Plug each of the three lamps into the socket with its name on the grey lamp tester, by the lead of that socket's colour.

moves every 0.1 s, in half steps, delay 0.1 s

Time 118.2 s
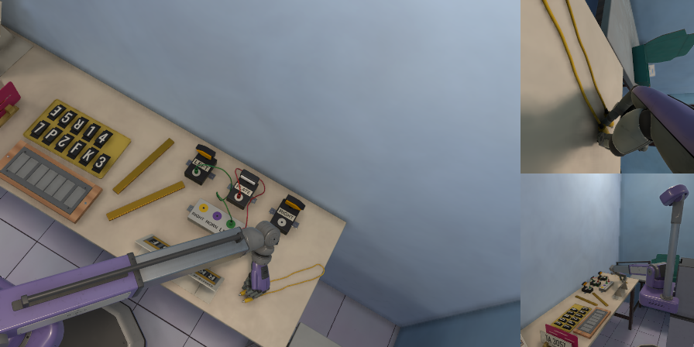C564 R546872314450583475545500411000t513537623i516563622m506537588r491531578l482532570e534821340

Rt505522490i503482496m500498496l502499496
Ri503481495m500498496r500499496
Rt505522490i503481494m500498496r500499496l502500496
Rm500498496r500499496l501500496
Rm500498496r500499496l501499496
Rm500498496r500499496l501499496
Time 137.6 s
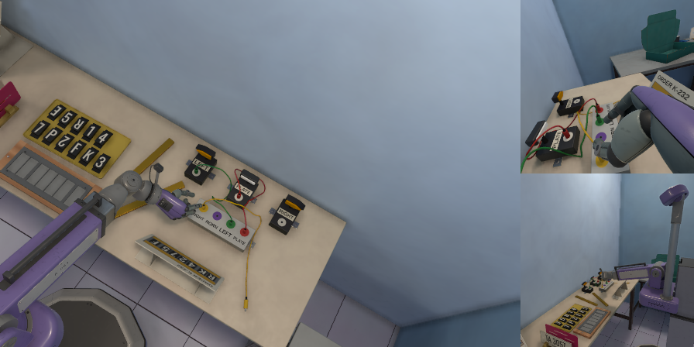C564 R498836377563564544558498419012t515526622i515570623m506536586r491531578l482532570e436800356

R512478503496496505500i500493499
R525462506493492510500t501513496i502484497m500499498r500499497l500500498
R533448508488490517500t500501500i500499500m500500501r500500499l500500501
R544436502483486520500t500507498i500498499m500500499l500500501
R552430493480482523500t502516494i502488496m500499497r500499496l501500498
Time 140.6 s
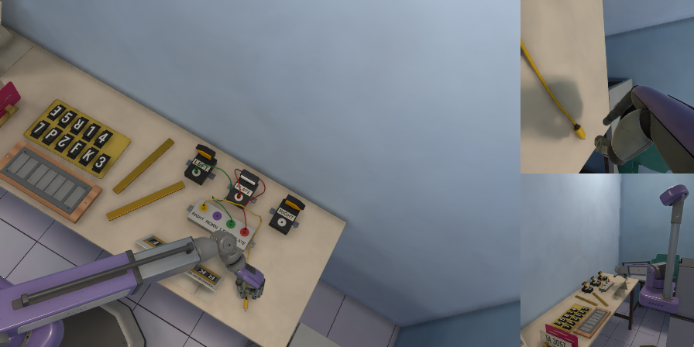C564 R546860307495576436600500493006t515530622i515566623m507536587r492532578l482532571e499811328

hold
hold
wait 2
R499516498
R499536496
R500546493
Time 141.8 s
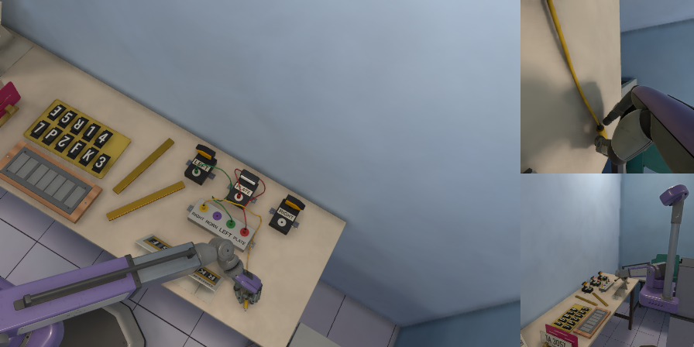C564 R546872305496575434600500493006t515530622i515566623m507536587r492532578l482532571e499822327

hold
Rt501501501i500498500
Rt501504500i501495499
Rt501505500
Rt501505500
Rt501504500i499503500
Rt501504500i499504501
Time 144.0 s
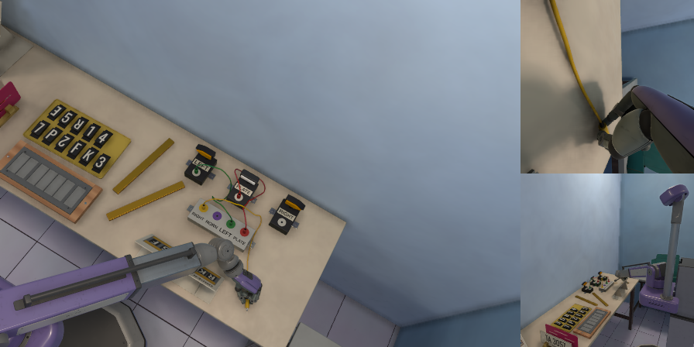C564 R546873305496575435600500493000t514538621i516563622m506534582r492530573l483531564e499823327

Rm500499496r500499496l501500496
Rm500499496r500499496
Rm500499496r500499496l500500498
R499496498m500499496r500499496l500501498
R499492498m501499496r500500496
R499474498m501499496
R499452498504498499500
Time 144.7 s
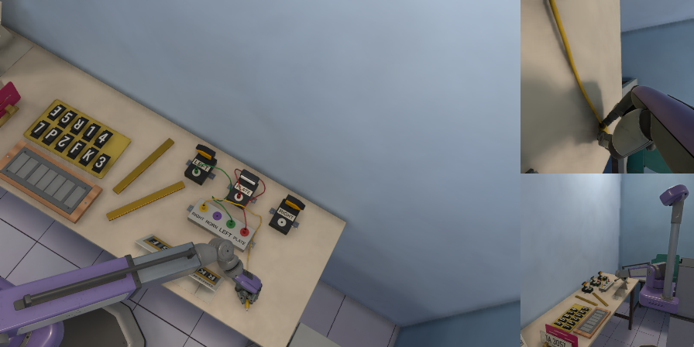C564 R546872305496576435600500493000t514539621i516563622m507532574r492528566l483531557e499822327

R499426498510498500500i501492498m500500497r500500498
R499408496519496498500
R499410496522496499500
R499428496522496499500
R499458498514496499500t502510497i502489498m500501500
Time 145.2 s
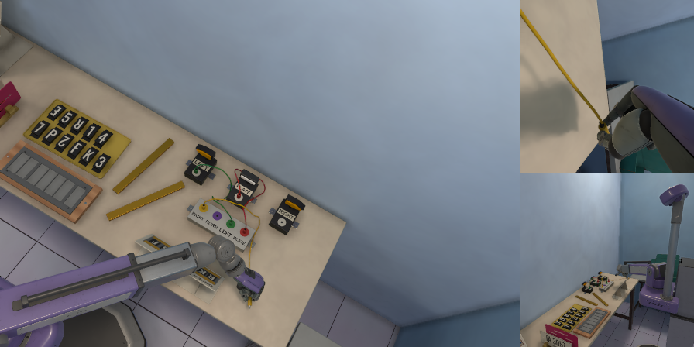C564 R546854305498583444600500496000t514539621i516563622m507532570r492528565l483531557e496802320

R499480498t501508497i501491498m500501499
hold
Rt501508497i501492498
hold
R500498500
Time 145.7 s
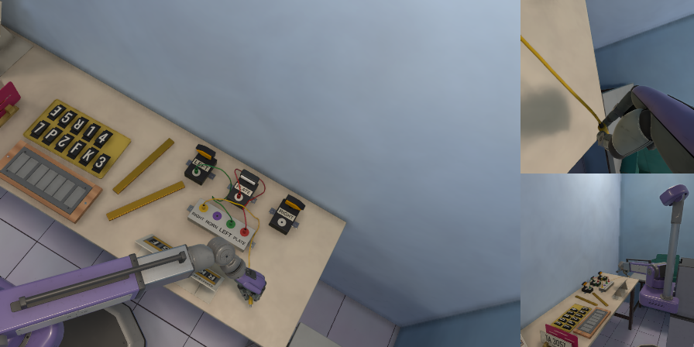C564 R546850305499585448600500497000t514538622i516562622m507533570r492528565l483531557e496799319

R502492503504500499500
R506484511510498500500
R512470519518496501500
R518458527526494501500
R522448536534494499500
R527442542540492500500
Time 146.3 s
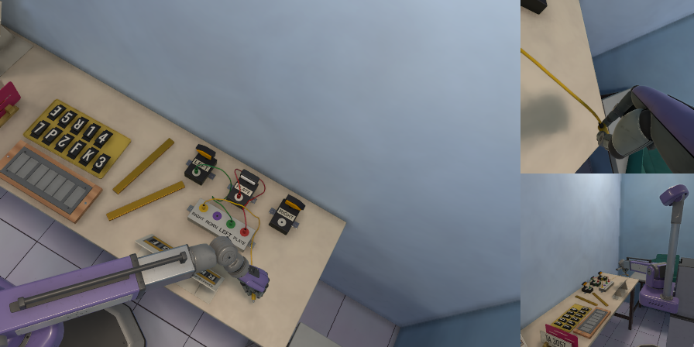C564 R548845308500591458600500499000t514538622i516562622m507533570r492528565l483531557e497794317

R529446546541490501500t501512496i501491498
R532454549541490501500t502514495i502489497
R535468554542492503500t502515494i502487497
R536478558542492503500t502516493i502484496
R539490561542492503500t502518492i503482495
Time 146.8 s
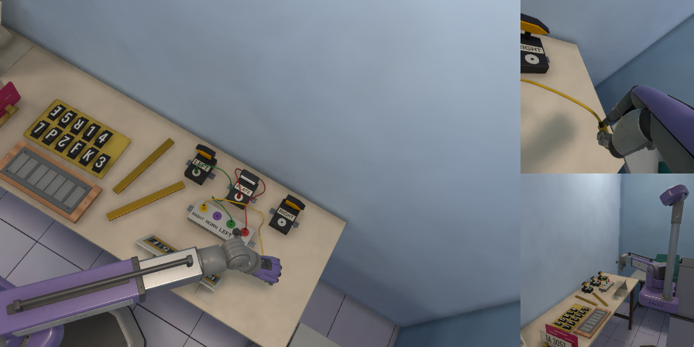C564 R556834323500600493600501507000t515539622i516563622m507533570r492528565l483531557e506781312

R541496564544490502500i503482494
R542500566544490505500t503519491
R542504566542490506500
R543510563543492507500
R539520558543492507500
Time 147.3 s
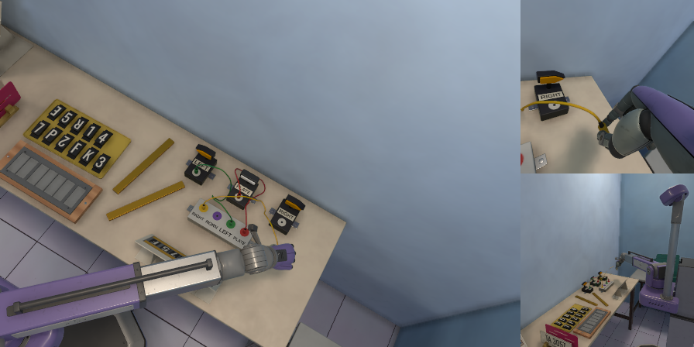C564 R567833340496596528599500515000t514540621i516562622m507533570r492528565l483531557e519784311

R535534554543492507500
R533546550542492506500
R529560546543492507500
R529564541542490509500
R526562538537492509500
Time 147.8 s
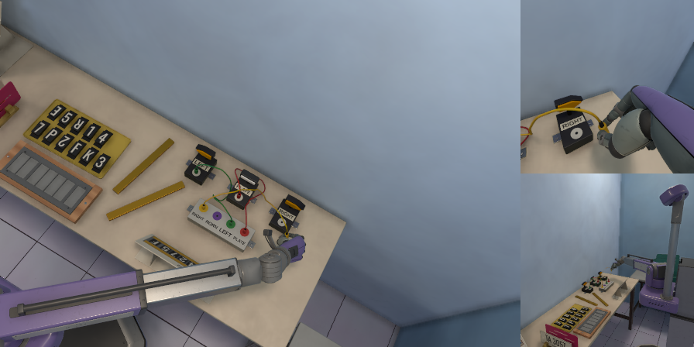C564 R574841353488582556598500522000t514540621i516562622m507533570r492528565l483531557e530798310

R522556533532492509500
R514542525525496506500
R509526516518498504500
R503510508t502512495i502487497r499500498
Rt501507497i501492498
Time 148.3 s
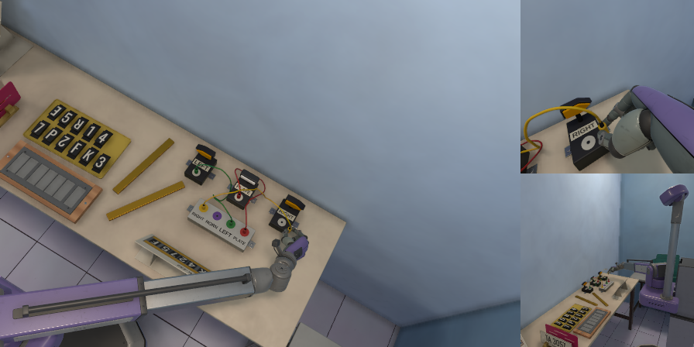C564 R579853361480564574596500527000t514540621i516562622m507533570r492528565l483531557e540816309

R497500500
hold
Rt501509497
hold
hold
R497498500
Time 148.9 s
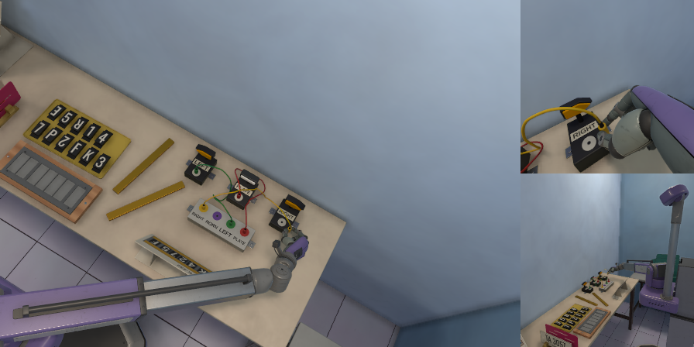C564 R579853361480564574596500527000t514539621i516563622m507533570r492528564l483531557e540817309

R497498500500498500500
hold
hold
R494500512498500501500
R488504527500500503500
R483510543499500506500
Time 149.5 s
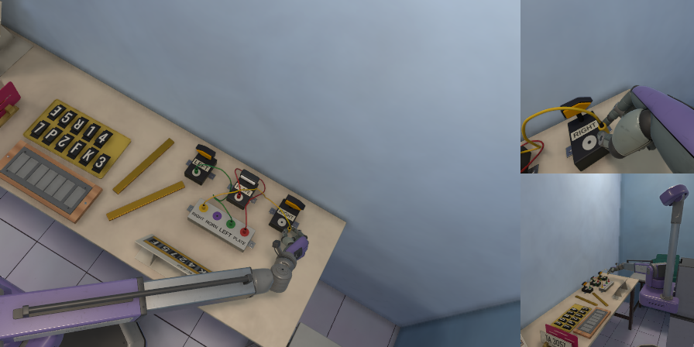C564 R579853362479564573596500527000t514539621i516563622m507533570r492528564l483531557e539817311

R477516550499500506500
R481518542498500504500
R488516524
R496512511
R498510504
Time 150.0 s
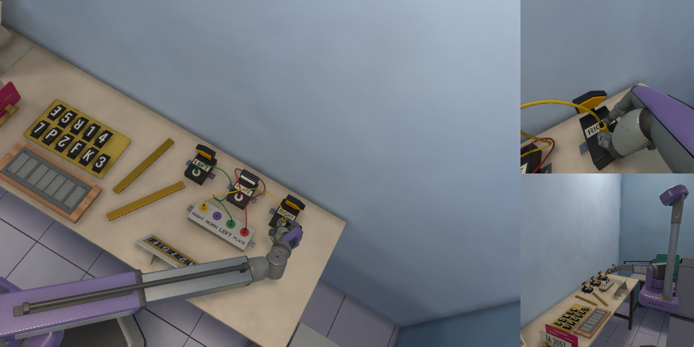C564 R575858371477564573596504527000t514539621i516563622m507533570r492528564l483531557e537820318

R498506501
R499504498
R499504498
R500504497
R499504498t501511496i501490498
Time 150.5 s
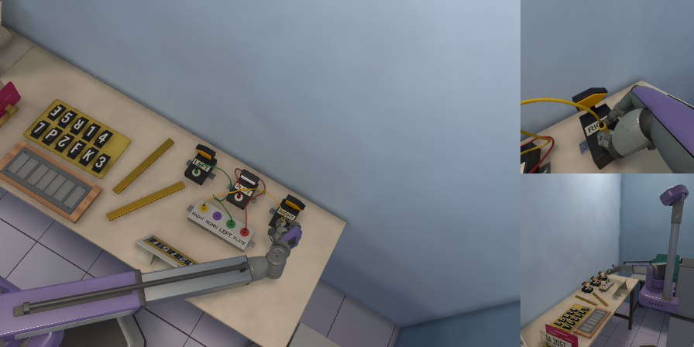C564 R575859371477564573596504527000t514539622i516563622m507533570r492528564l483531557e538821318

Rt501513495i502488498
Rt501515494i502486497
Rt502516493i503483495
Rt502518492i503482495
R498504501498500501500t502519491i503481494
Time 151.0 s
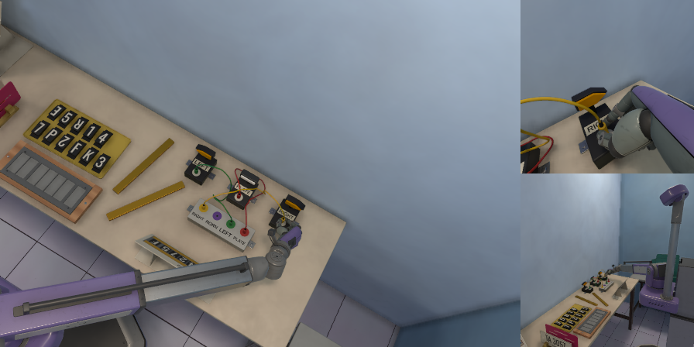C564 R575859371477564573596503527000t515539621i516562622m507533570r492528564l483531557e538821318

hold
R498508501
R498512501i502482495
R498514501
R498514501
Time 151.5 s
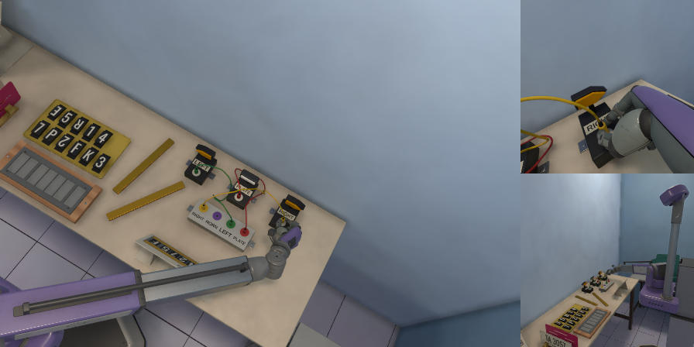C564 R575860371477564573596504527000t515540621i517563622m507533570r492528564l483531557e538822318

R498516501
R498520501500500503500
R498518501
R497518502
hold
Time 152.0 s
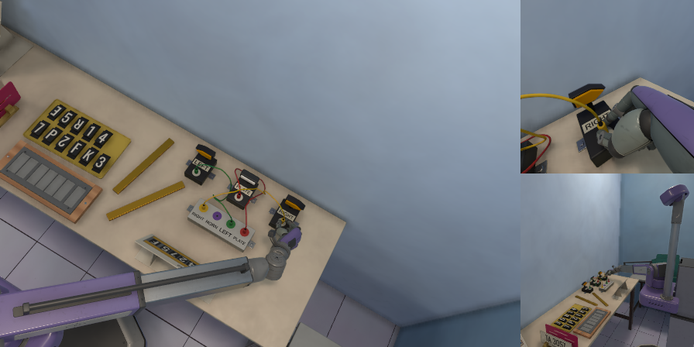C564 R575862371476564573596505527000t516540621i517562622m507533570r492528564l483531557e538824318

hold
hold
R497506502t499518492
R498498501
R497494500
R499490498
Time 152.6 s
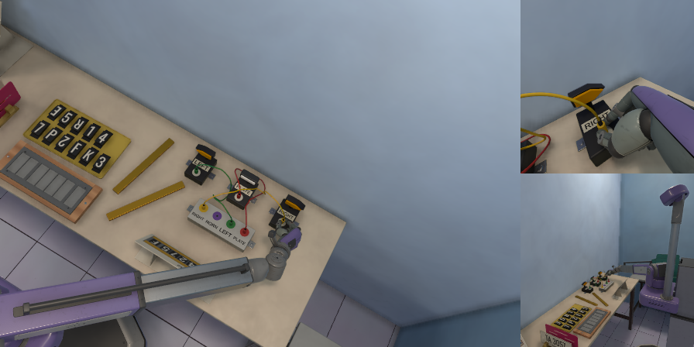C564 R575862371476564573596505527000t516540621i517562622m507533570r492528564l483531557e538823318

hold
hold
hold
R499496498t501510496i501491498r500500499
R499500498t501500500i501500500r500500501l500500501
Rt500499500i500501500r499500500l499500500
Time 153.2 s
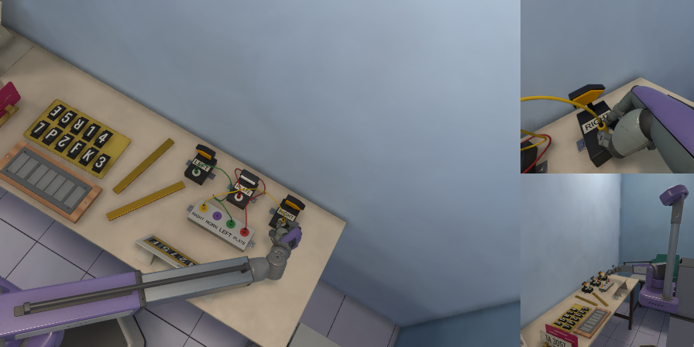C564 R576861371476564573596505527000t514539622i516562622m507533570r492528564l483531557e538822318

Ri500501500r500500499l501500500
R499494496t499500500r500500499l501500500
R500488493t500499499i500501500l501500500
R502466486t500495499i499505500m500500501r500500501l500500501
R502444483t500489500i499508500m499501508r500501505l500499505
R503414480t500487501i499510500m499501511r500501506l500499507
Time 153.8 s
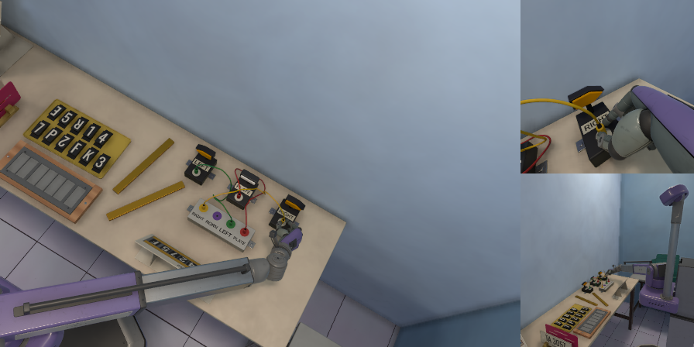C564 R576859370476564573596505527000t514536621i516565623m507533570r492528565l483531557e539821317

R501392482t500486501i499510500m500501506l500500506
R494380482t501489500i500508500m500501506r499502506l500501505
R488380481i500504500m500501505r499502505
R480380480i500501500m500501506r499502504l500502505
R477380480r500501503
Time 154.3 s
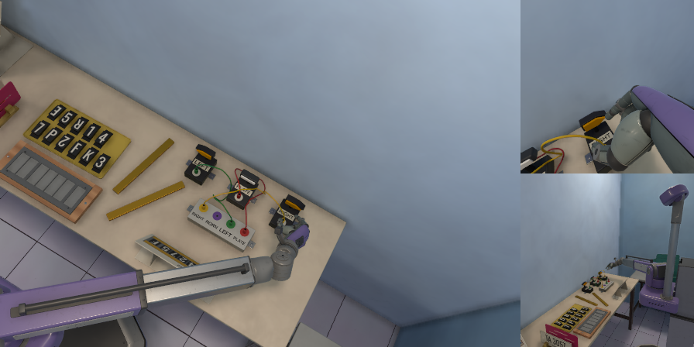C564 R575834365476564573596505527022t515519622i515578623m507534582r491531574l482531565e537799313

R474382479m500501503
R476390481m499501502r500500501l500501502
R479412486m499501501r500500501l500500502
R486440491m500501501
R492468496
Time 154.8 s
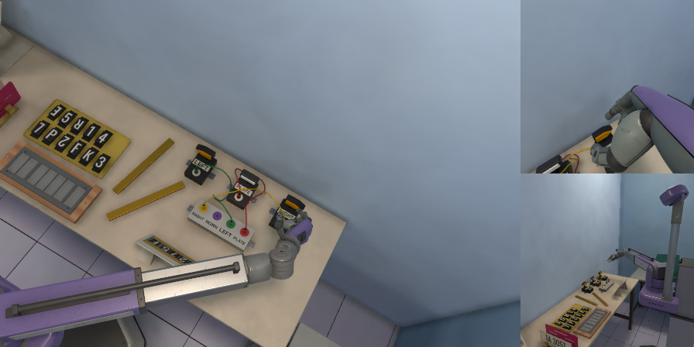C564 R570808360476564573596505527024t515517622i515578623m506535586r491532578l482532569e531776308

R498488497l500500501
hold
hold
hold
R492508499t500502500i500496500
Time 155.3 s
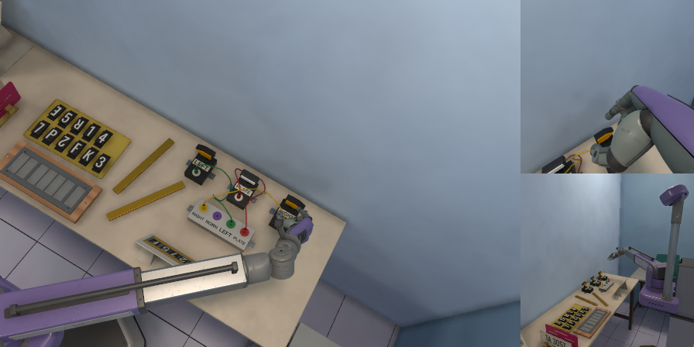C564 R569804360476564573596505527025t515517622i515578623m507536587r491532578l482532570e531773308

R485520496t500506500i500494500
R472538493500496497500t500509500
R461554492500490497500t500503500
R448574487500484497500t500502500i500497500
R439588486502478499500t500502500
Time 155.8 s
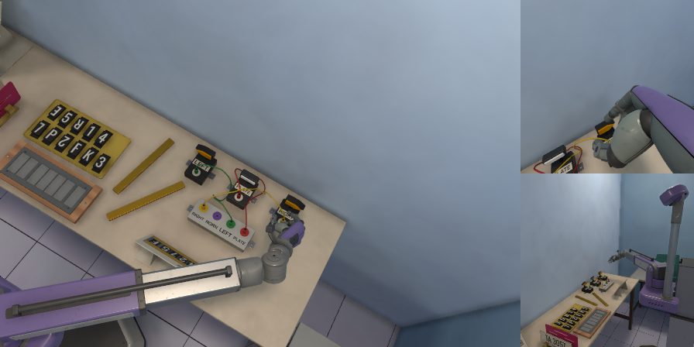C564 R564813359474564572595504531015t515524622i515572623m507536587r491532578l482532570e527779306

R438596484500474497500i500497500
R444600485500470497500t500504500i500497500
R454604489500472497500t501516496i502484497m500499497r500499496l501500498
R467606492500474497500t500501500i499500500m499500500r500499500l501500501
R479596496502480499500t501507498i501493499m500500499r500499499l501500500
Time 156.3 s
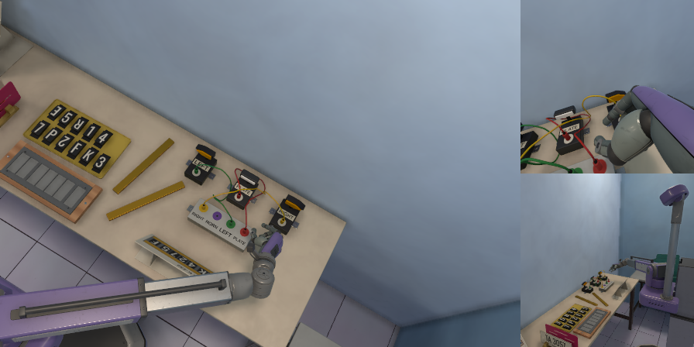C564 R549840355459564565585501553000t516534620i516561622m506536585r491531577l482532569e523804301

R488582497502486499500t499492502i499508501m500501501r500500501l500501502
R493560498
R496540498499496498500
R499518498m500500501l500500501
hold
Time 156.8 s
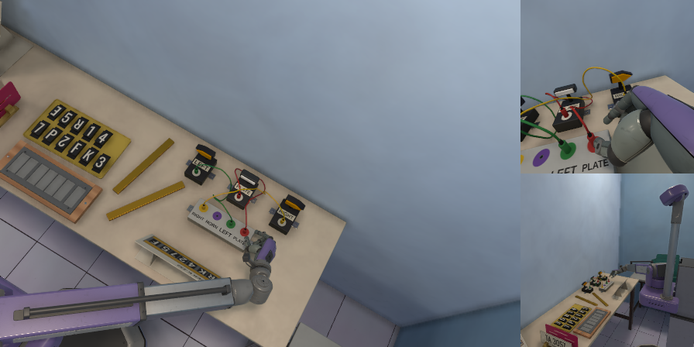C564 R548854355455564562581500558010t515527622i515568623m506537586r491531578l482533570e525816301

hold
hold
R495502506
R491508512
R486514518
R484516519
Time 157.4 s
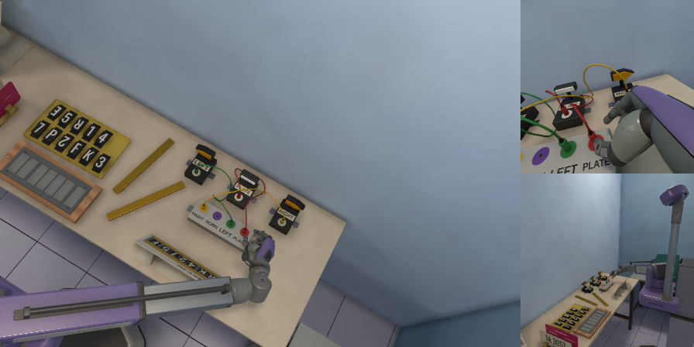C564 R546856357455564562581500559011t515526622i515568623m506536587r491531578l481532570e524818303

R484518519
R484518519
R486516518
R488512514
R492506509
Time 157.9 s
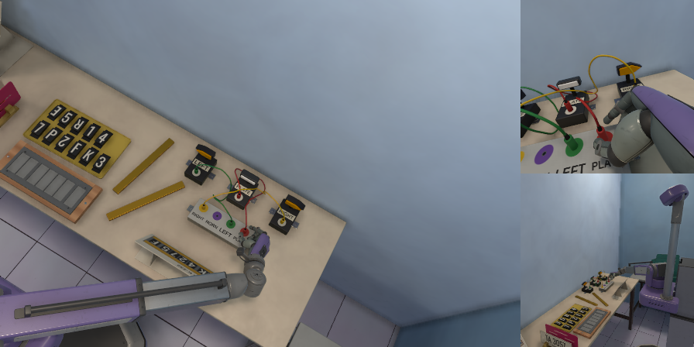C564 R543860361455565562581500559011t515526622i515568623m506536587r491531578l481532570e522821306

R495502504
hold
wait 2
Rt501504500
R500498500t501505500i500499500
Rt500505500
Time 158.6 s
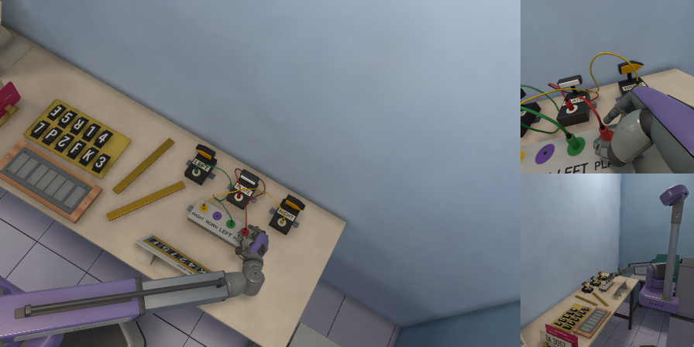C564 R543861362455565562581500559010t515528622i515568623m506536587r491531578l481532570e521822307

hold
Ri500498500
hold
hold
Ri500498500
Ri500499500
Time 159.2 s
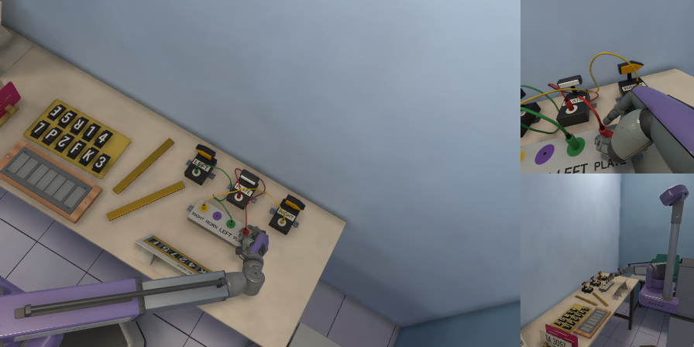C564 R543861362455565562581500559005t515532622i515566623m506536587r491531578l481532570e521822307

Rt501508498i501494499m500499498r500500498l501500499
Rt500499500i500501500m500500499r500500499l501500500
Rt500502500i500498500
Rt501508497i501492498m500499498r500499497l501500499
Rt502517493i503482495m500498496r500499496l501499496
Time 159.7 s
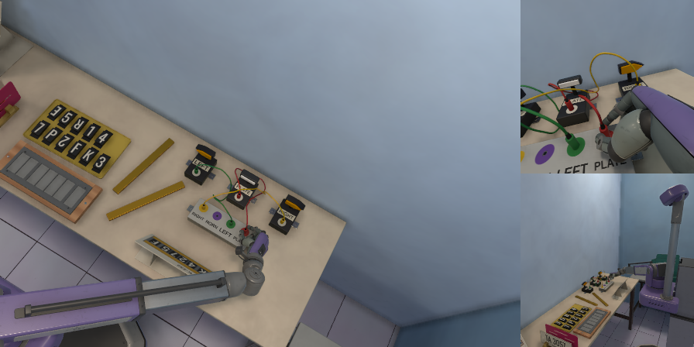C564 R543861362455565562581500559001t515534622i516563622m506536586r491531578l482532570e521822307

Rt500497500i500502500m500500501r500500501l500500501
Rt499495502i499504501
Rt500494502i499505501r500501502l500501502
Rl500501501
Rt500499500i499500500
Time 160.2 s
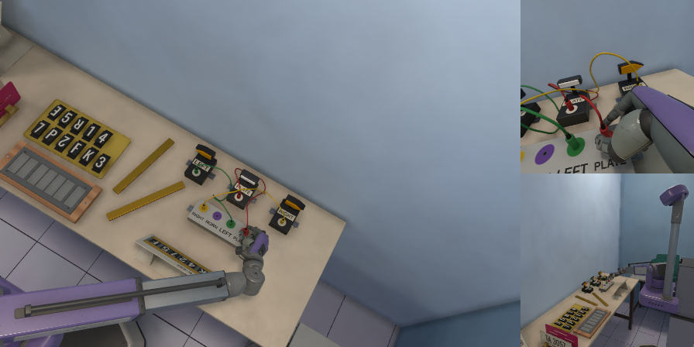C564 R543861362455565562581500559004t515531622i515565623m506536586r491531578l482532570e521822307

Rt500501500i500499500
hold
hold
hold
Rt500500499
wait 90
Rt500499500i500501500
Rt500496500i500503500
hold
hold
hold
hold
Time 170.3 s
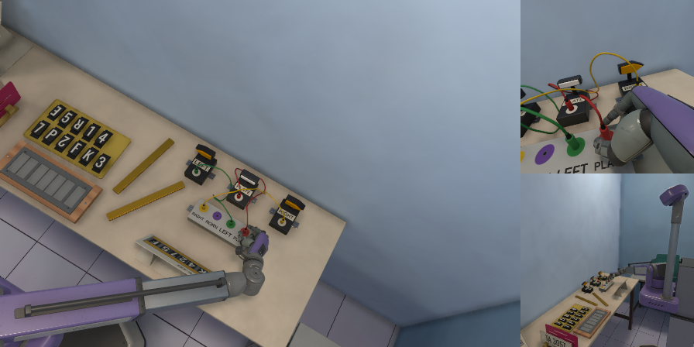C564 R543861362455565562581500559009t515527622i515567623m506536587r492532578l482532570e521822307

Rt500502500i500497499
Rt500505500i501494499
Ri500497499
Rt500504500i500501500
Rt500504501
Rt500503500i500503501
Rt500504500
